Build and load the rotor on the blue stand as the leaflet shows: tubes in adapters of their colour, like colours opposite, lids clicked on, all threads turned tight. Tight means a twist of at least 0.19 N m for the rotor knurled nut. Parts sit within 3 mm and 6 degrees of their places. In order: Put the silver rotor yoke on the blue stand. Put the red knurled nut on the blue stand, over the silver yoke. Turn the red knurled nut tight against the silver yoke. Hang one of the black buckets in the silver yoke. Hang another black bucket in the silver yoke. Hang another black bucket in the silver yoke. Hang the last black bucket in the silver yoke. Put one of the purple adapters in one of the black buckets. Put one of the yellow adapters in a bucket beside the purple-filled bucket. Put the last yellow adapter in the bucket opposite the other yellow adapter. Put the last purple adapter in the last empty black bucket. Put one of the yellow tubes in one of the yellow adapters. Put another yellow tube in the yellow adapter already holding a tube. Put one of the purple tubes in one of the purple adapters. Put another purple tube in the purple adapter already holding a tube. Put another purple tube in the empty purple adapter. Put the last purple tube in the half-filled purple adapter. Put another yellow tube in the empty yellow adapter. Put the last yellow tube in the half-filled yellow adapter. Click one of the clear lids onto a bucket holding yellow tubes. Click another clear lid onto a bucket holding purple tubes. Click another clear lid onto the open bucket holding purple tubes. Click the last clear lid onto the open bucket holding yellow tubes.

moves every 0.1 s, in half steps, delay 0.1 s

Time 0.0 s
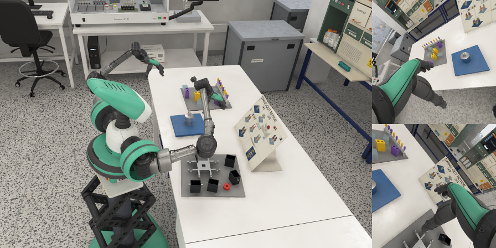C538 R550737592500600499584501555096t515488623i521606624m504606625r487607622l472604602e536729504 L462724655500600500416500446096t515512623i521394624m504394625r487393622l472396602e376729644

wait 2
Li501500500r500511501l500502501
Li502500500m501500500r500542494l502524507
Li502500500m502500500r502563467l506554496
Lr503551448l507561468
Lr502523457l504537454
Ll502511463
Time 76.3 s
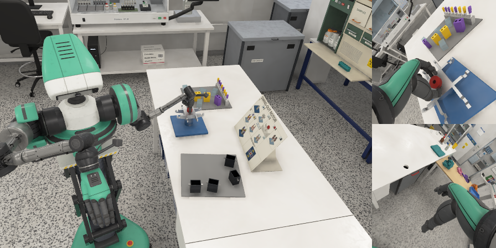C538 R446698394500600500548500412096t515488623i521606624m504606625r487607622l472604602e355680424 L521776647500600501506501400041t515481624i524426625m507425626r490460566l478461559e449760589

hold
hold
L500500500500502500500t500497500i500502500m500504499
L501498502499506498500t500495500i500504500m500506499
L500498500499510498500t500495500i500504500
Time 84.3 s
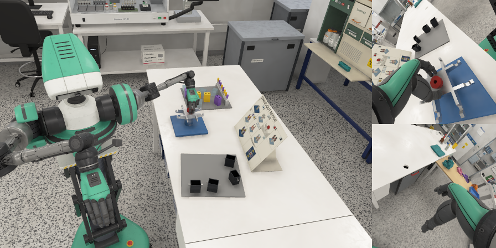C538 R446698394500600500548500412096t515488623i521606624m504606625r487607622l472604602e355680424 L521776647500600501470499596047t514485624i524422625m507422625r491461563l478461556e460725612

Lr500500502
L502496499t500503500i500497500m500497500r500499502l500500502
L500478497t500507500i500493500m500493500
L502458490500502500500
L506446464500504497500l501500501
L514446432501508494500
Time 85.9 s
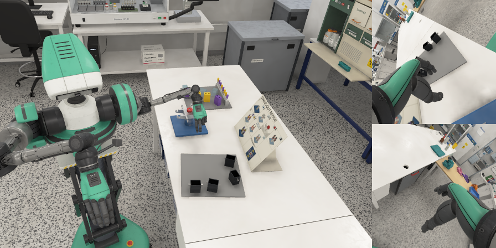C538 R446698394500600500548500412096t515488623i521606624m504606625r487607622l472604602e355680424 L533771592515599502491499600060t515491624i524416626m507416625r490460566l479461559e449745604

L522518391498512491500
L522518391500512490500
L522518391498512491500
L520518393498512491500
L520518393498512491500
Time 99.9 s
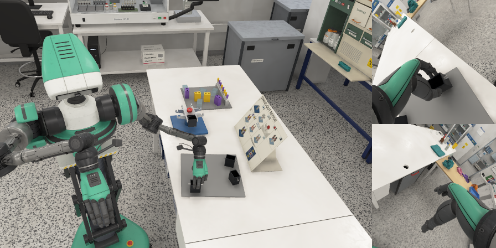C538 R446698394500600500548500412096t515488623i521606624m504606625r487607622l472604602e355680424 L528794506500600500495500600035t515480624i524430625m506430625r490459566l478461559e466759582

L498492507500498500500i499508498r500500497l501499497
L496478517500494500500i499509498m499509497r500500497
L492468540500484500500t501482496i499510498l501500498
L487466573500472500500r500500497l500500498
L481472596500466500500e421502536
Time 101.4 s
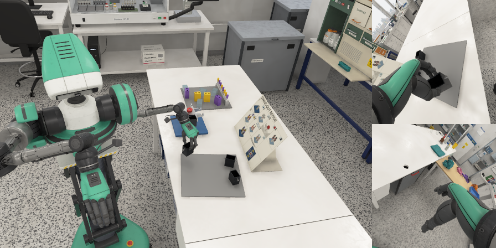C538 R446698394500600500548500412096t515488623i521606624m504606625r487607622l472604602e355680424 L517777566501600500428501569033t515478624i524430625m506430625r490458557l478458551e421754593

L482476603501462502500
L481476606500462500500e465488498
L481474606500462500500e484520471
L482476603503462500500e505538459
L482476603501462502500e524544460
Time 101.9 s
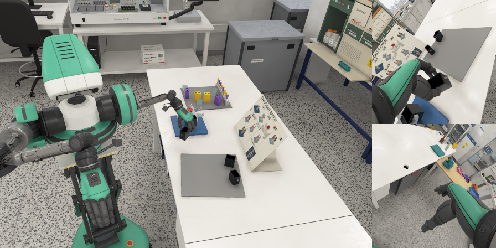C538 R446698394500600500548500412096t515488623i521606624m504606625r487607622l472604602e355680424 L512771590501600500410501544033t515478624i524430625m506430625r490457556l478458551e414751593

L483478602501462502500e539544465
L482476603501462502500e551540474
L482476603501462502500e547524487
L483476605501462502500e530502509
L483476605501462502500
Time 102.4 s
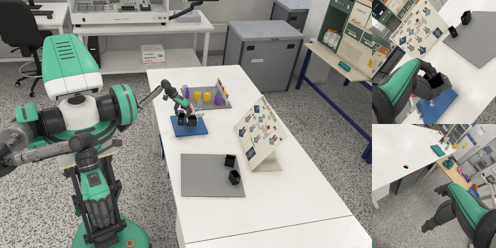C538 R446698394500600500548500412096t515488623i521606624m504606625r487607622l472604602e355680424 L507765617500600500401500511033t515478624i524430625m506430625r490457556l478458551e423761586

L483476602503462500500
L484484588503466500500
L489500566503476500500
L495510541501486502500
L498510517500494500500
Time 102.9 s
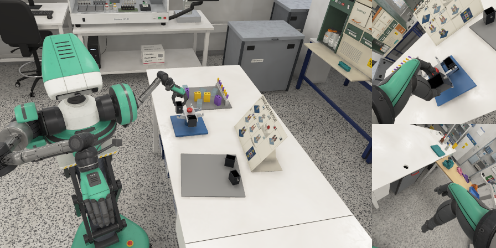C538 R446698395500600500548500412096t515488623i521606624m504606625r487607622l472604602e355680424 L503761640500600501402500481033t515478624i524430625m506430625r490457556l478458551e425757591

L501504502
L500502497
L500500497503500500500
hold
L500498500500500500500
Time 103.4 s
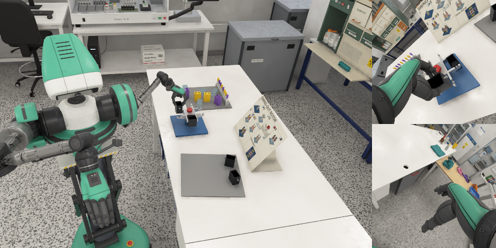C538 R446698394500600500548500412096t515488623i521606624m504606625r487607622l472604602e355680424 L503762642500600501402500479033t515478624i524430625m506430625r490457556l478458551e425757591

L500504500
L501512502
L500520500
L500520500
L500526500
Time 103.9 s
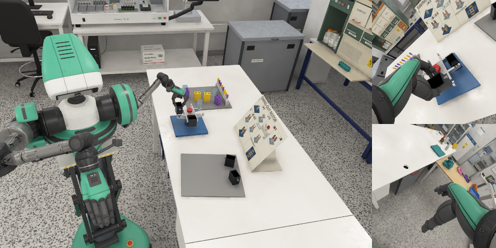C538 R446698394500600500548500412096t515488623i521606624m504606625r487607622l472604602e355680424 L503765642500600501402500479033t515478624i524430625m506430625r490457556l478458551e425757590

L500538500
L499552498
L499556498
L500544500
L500524500
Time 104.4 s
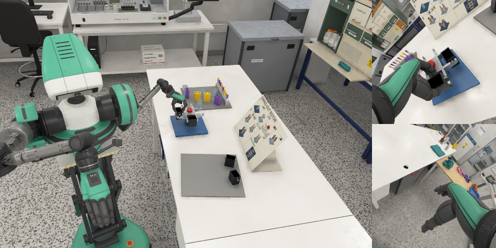C538 R446698394500600500548500412096t515488623i521606624m504606625r487607622l472604602e355680424 L503776642500600501402500478033t515478624i524430625m506430625r490457556l478458551e424760586

L500510500
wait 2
Lt501486497i499507499m500507498
L498498501t500495499i500502499m500502499
L497494500t500501500i500499500m500499500
L497490500t500501500i500499500m500499500
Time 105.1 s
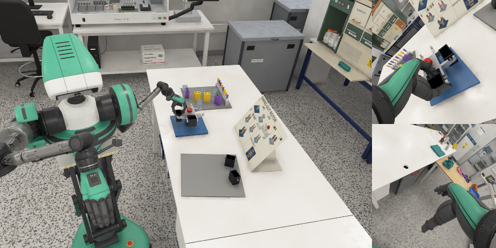C538 R446698394500600500548500412096t515488623i521606624m504606625r487607622l472604602e355680424 L503779643500600501402500479034t515479624i524430625m506429625r490457556l478458551e423761585

L500472497t500502500i500498500m500498500e507500505
L505458491500496500500t500502500i500498500m500498500
L522462461496488498500t500502500i500497500m500497500r500500501l500500501
L540476429493478498500i500497500r500500503
L553494407490472498500m500498500r500501503l501502505
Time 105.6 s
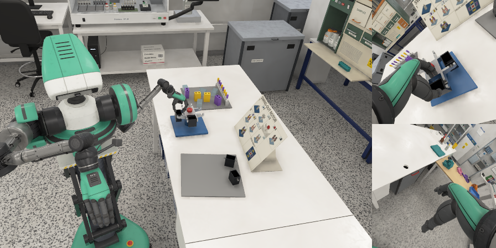C538 R446698395500600500548500412096t515488623i521606624m504606625r487607622l472604602e355680424 L505772637501600499404501473040t515482624i524426625m506426625r490457557l478458552e425761585

L556504402490470498500r500502507l500501503
L556508402489472496500l501503504
L555508403491472495500r500500504l501502503
L556508405491470495500r500500502l501501503
L560508406491470495500r500500502
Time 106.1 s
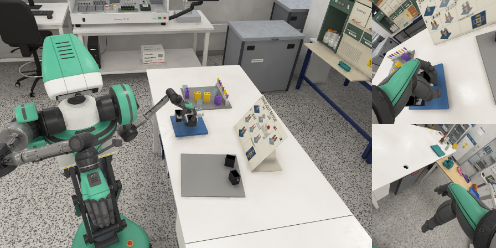C538 R446698394500600500548500412096t515488623i521606624m504606625r487607622l472604602e355680424 L520773612506599492414501449042t515482624i524425625m506424625r490459564l479462557e431768574

L566508407491472495500
L570508411492472494500l500500501
L572508415492470494500
L575508418491470492500
L579508419492470491500
